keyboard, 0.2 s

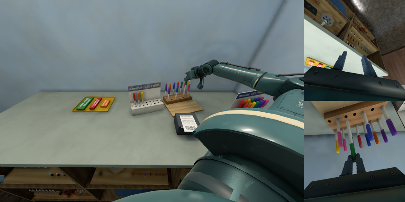R 248 289 673, -24 62 75, -95 0 -30, 12. L -468 355 90, -21 90 37, -86 0 -50, 46. Base. Head -40 36. Camera 493, 0 58 81, 100 0 0

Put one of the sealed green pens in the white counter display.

R> a12 r18 s19 x3
